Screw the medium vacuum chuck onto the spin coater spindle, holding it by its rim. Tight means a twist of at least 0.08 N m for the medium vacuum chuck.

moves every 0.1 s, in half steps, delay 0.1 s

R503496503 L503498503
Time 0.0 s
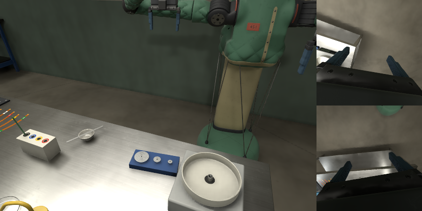C532 R506545487500600500597500474110e459526599 L622559387500600500597500474110e745518416

R503500494500502500500
R500504479499504501493
R499512450496510502500
R499518424496516502492
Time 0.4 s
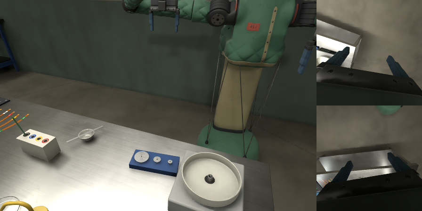C532 R506547482500600499596500471103e459523596 L622559387500600500597500474110e745518416

R498526401496520502500
R496532386494522503493
R494534379492524503500 L504496501
R493534377492526503492
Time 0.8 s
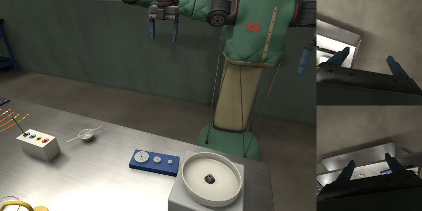C532 R504554460498600496590500456088e460508580 L622559387500600500597500474110e745518416

R493532380492526503500
R493532380492526503493e523446383
R494532379493524505500e528448380
R494532379493524505493e532458375
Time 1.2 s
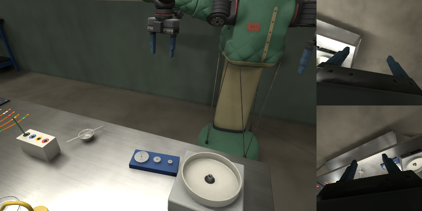C532 R502562431494600493580501439066e464498558 L622559387500600500597500474110e745518416

R494534379493526505500e536472371
R494534376492526506492e540478369
R493534380492524506500e545488370
R493538380492524506493e549496369
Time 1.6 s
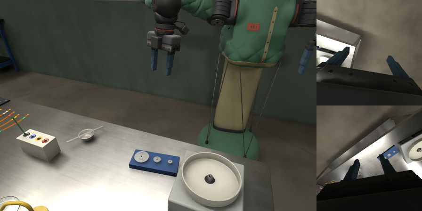C532 R500570406489599491567501426051e471492535 L622559387500600500597500474110e745517416

R493546386493526505500e552510369
R493556388495526506493e555520371
R494570397495526506500e555534374
R494580405493526507492e555542380
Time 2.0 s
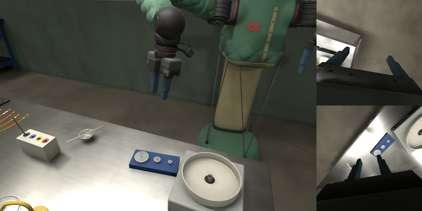C532 R498582386485598491555501416044e481494512 L622559387500600500597500474110e745517416

R496586418493524507500e546566393
R497590429495524506500e537592406
R496592445495524506500e527606422
R495578461496522507500e531586431
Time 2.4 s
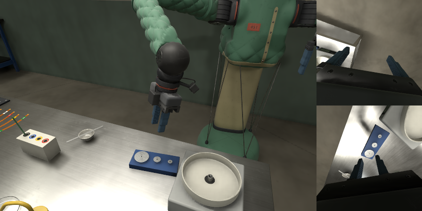C532 R497601370479597491539500408036e487508496 L622559387500600500597500474110e745517416

R497562473497518506500
R501542482497512503500
R501526490497506503500
R501514496
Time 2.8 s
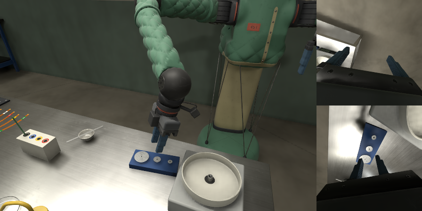C532 R496612366476597492530500405036e490516490 L622559387500600500597500474110e745517416

R501502499
hold
hold
hold
R504496501
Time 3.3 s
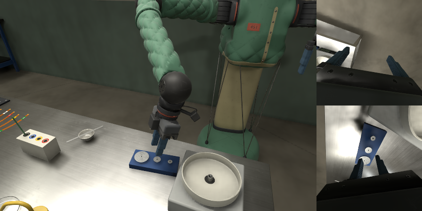C532 R496612365475597492530500405036e490516489 L622559387500600500597500474110e745517416

hold
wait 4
R503494503
R504492504
hold
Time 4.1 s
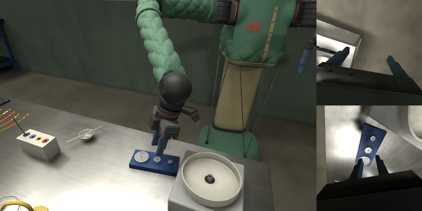C532 R497612365475597492530500405036e490516490 L622559387500600500597500474110e745517416

hold
hold
R501508501
R501520501
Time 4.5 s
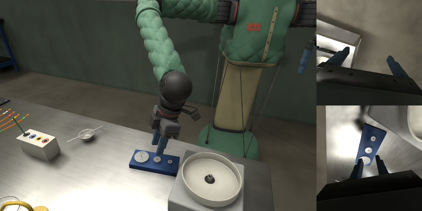C532 R497613365475597492530500405036e490516490 L622559387500600500597500474110e745517416

R499536501
R499542501
R500538503
R503526503
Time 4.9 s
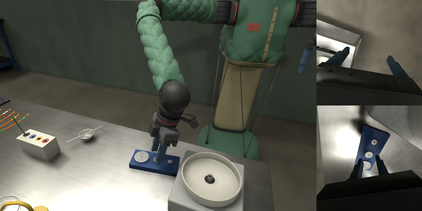C532 R496621365475597492530500405036e491521488 L622559387500600500597500474110e745517416

R503514503
R503506503
hold
hold
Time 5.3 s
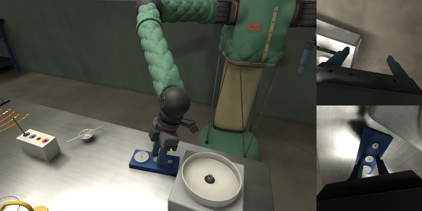C532 R496624365475597492530500405036e491522488 L622559387500600500597500474110e745517416

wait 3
R500498500
R500500500500502500493
R501500499
R501498501500500500493
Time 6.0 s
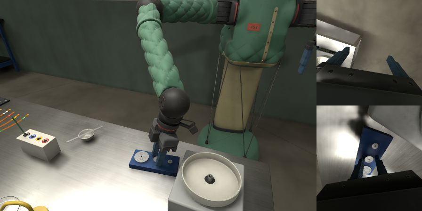C532 R496625365476597492530500404029e491523487 L622559387500600500597500474110e745517416

R501496501500500500493
R500496503500500500493
hold
R503494503
R503490503500500500493
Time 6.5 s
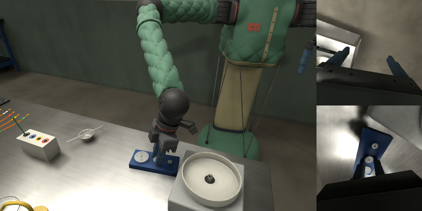C532 R496625365476597492530500405024e491523487 L622559387500600500597500474110e745517416

R501482501500500500504
R501474501
R503466503499498501500
R504444501499494501500e512486487
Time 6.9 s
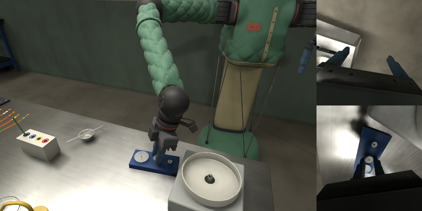C532 R496621365476597492530500405024e491521488 L622559387500600500597500474110e745517416

R507424498500486500500
R518404489500472500500
R532400480501462501500
R552412464501454501500
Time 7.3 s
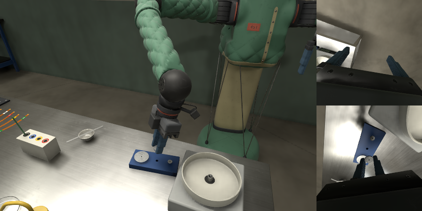C532 R498606363477597488543499410024e490513491 L622559387500600500597500474110e745517416

R574432448500446500500
R588460439500444500500e551508444
R590480436500446500500e558518436
R593490436500450500500e565526429
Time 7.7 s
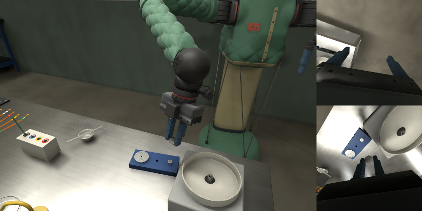C532 R515595351483597481576500435024e497511483 L622559387500600500597500474110e745517416

R588496439500456500500
R575506450497466500500
R560514460497478500500
R537520477500490500500
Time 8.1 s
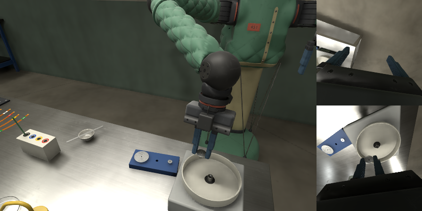C532 R530596339489597477590500456024e506515474 L622559387500600500597500474110e745517416

R525524487500496500500
R510522495 L500498503
R506522500
R504514501
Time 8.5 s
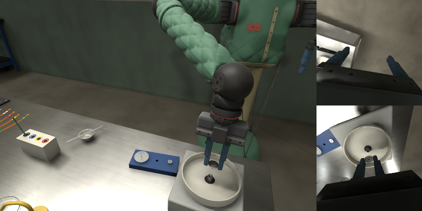C532 R533601337489597477591500458024e509518471 L622559387500600500597500474110e745517416

R503508503
R501500501
hold
hold
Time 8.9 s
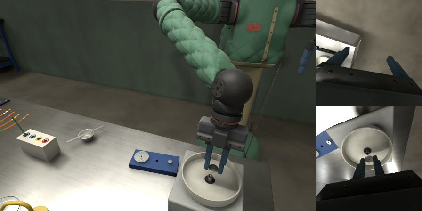C532 R534603337489597477591500458024e509519471 L622559387500600500597500474110e745517416

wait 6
R497506503
R496514504
R496518504
R499514501
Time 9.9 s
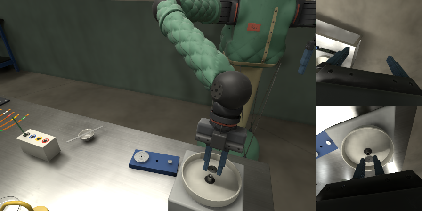C532 R533606337489597477591500458024e509520471 L622559387500600500597500474110e745517416

R500512503
R501508501
R500502503
hold
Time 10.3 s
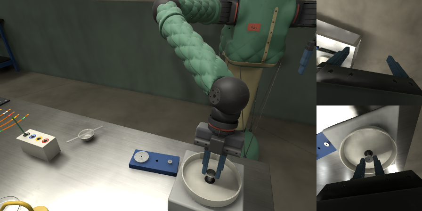C532 R533608337489597476591500458024e509521471 L622559387500600500597500474110e745517416

hold
R500500503500516500500
R500500503500532500500
R500500503500540500500e540508468
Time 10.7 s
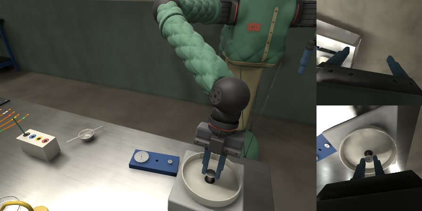C532 R533608337486597478584500445024e510521470 L622559387500600500597500474110e745517416

R500500503500542500500
R502500504500540500500
R502500504500542500500
R502500504500540500500
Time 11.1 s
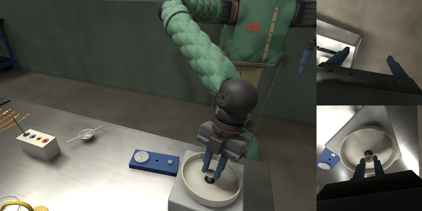C532 R532608337481597483567500426024e514519467 L622559387500600500597500474110e745517416

R502500504500540500500
R502498504500540500500
R502498504499542499500
R502498504499542499500
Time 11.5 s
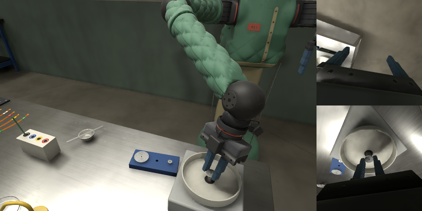C532 R532608338476596489543500410024e518519464 L622559387500600500597500474110e745517416

R502498504500540500500
R502496504500540500500
R502496504499542499500
R502496504499540499500
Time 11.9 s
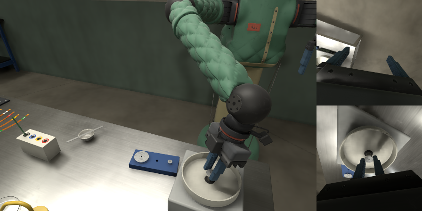C532 R532608338474597496516500401024e522520462 L622559387500600500597500474110e745517416

R502496504500540500500
R502494504500540500500
R502494504499538499500
R502494504499526499500
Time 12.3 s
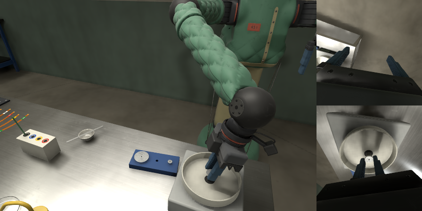C532 R532608338474597503488500401024e526521459 L622559387500600500597500474110e745517416

hold
hold
R502494504500498500512
R500494503500492500500
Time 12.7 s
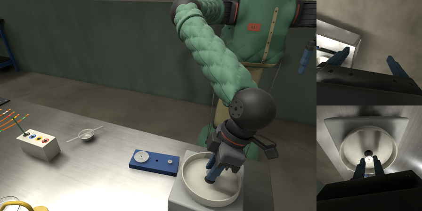C532 R532608338475597504484500401024e526521459 L622559387500600500597500474110e745517416

R501494501500472494500e512518492
R501496501499450489500
R500498503501438487500
R500502503502436486500
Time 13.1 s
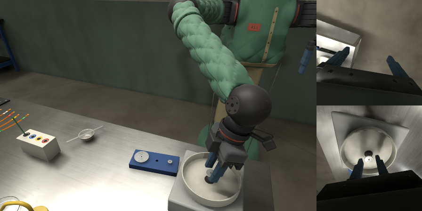C532 R533608338480598497514500401036e521521462 L622559387500600500597500474110e745517416

R501500501504436487500
R501500501505434486500
R504498501506436487500
R502498504508436488500
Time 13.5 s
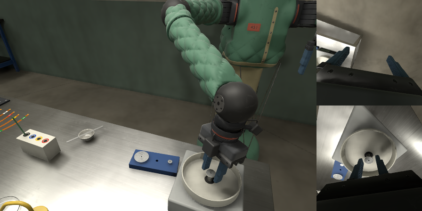C532 R533608338492600495556500417036e517524464 L622559387500600500597500474110e745517416

R502498504509436490500
R502498504510436492500
R503498503507436495500
R502498504504440498493e534530474
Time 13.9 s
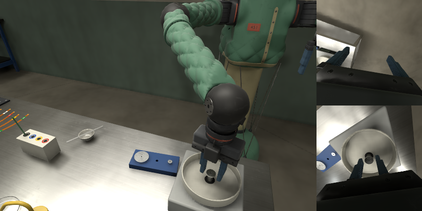C532 R533609338500600499590500456036e517529464 L622559387500600500597500474110e745517416

R500496503501460499500
R500494503500482500500
R500496503500496500493
hold
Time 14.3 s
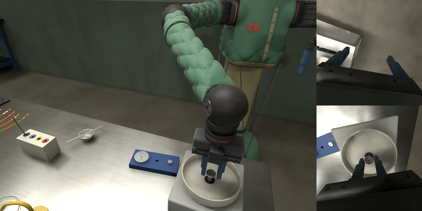C532 R533609338500600500595500469025e518529464 L622559387500600500597500474110e745517416

R503496503500500500493
hold
hold
hold
R503496503500544500500
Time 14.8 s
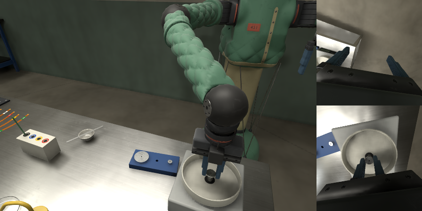C532 R533609338500600500595500469024e518529464 L622559387500600500597500474110e745517416

R503496503500588500500
R503496503500610500500e533512479
R503496503500612500500
R503496503500612500500
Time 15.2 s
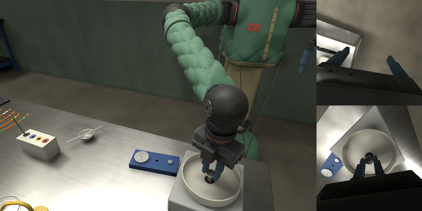C532 R533609338500600500544500410024e518527463 L622559387500600500597500474110e745517416

R503496503500612500500
R503496503500610500500e534512477
R503496503500610500500
R503498503500612500500
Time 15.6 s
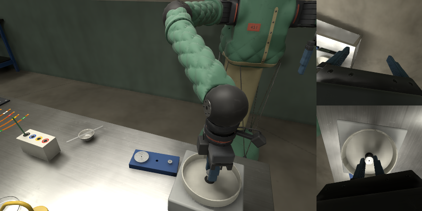C532 R533609338500600500478500403024e519525463 L622559387500600500597500474110e745517416

R503498503499614501500
R503498503499610501500e533510479
R503498503500608500500
R503498503499610499500
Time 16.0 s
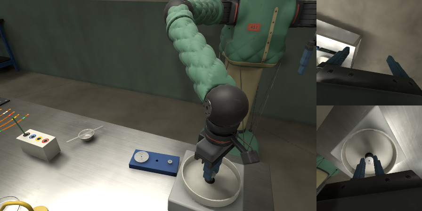C532 R533609338500600500415500447024e521523462 L622559387500600500597500474110e745518416

R501498501500614500500
R501498501500612500500
R501498501500612500500
R501498501499612501500e532510483
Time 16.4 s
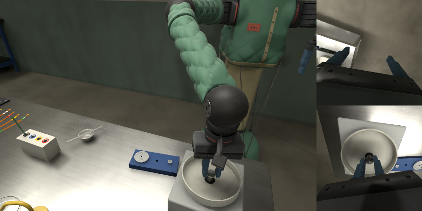C532 R533609338500600501403500524024e521521462 L622559387500600500597500474110e745518416

R501498501499612501500
R501498501499610501500
R501498501500612500500
R501498501500612500500e536514478
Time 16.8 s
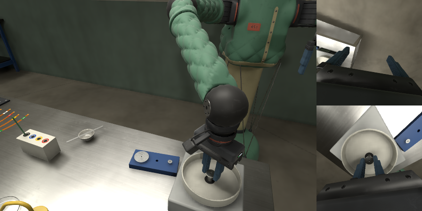C532 R533609338500600500449500586024e523518461 L622559387500600500597500474110e745517416

R501498501500612500500
R501498501499610501500
R501498501499610501500
R501498501500610500500
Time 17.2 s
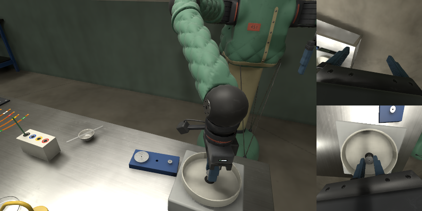C532 R533609338500600500526500597024e525515461 L622559387500600500597500474110e745517416

R501498501500612500500
R503498503500612500500e536516478
R503498503500602500500
R503498503500568500500
